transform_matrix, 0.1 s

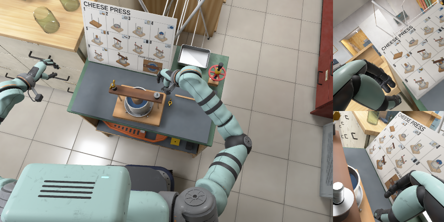R 520 -102 160, -22 30 -93, 87 49 -5, 15, tips 13 20 105, 13 59 105, 5 36 62. L 537 331 204, 37 -28 -89, -89 17 -42, 15, tips 13 -25 104, 18 -53 105, 4 -53 105. Base. Camera 132 -151 1069, 29 2 -96, 6 -100 0
right matrix: -0.437 0.872 -0.220 0.520 0.821 0.487 0.298 -0.102 0.367 -0.050 -0.929 0.160; gripper: 0.015; thumb: 0.013 0.020 0.105; index: 0.013 0.059 0.105; middle: 0.005 0.036 0.062
left matrix: -0.270 -0.891 0.366 0.537 -0.945 0.172 -0.278 0.331 0.185 -0.421 -0.888 0.204; gripper: 0.015; thumb: 0.013 -0.025 0.104; index: 0.018 -0.053 0.105; middle: 0.004 -0.053 0.105
base: 0.000 0.000 0.000

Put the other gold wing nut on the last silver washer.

right matrix: -0.506 0.815 -0.283 0.516 0.741 0.579 0.342 -0.137 0.442 -0.037 -0.896 0.118
left matrix: -0.269 -0.891 0.366 0.537 -0.945 0.172 -0.277 0.331 0.184 -0.420 -0.889 0.204
